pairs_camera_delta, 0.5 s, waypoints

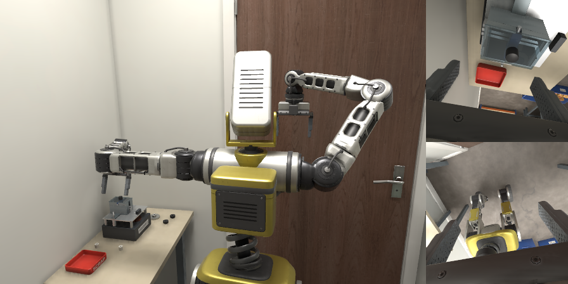R 308 -33 1175, 2 97 23, 96 4 -29, 110. L -434 221 1348, -7 98 -17, 97 3 -24, 100. Base. Camera 707, -2 -97 -23

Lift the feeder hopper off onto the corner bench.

R: position x=+0 y=+0 z=+0 | L: position x=+32 y=+18 z=+71 rotation rx=-10.1 ry=-0.1 rz=+2.5 | base forward=+0 left=+0 turn_left=+0.0
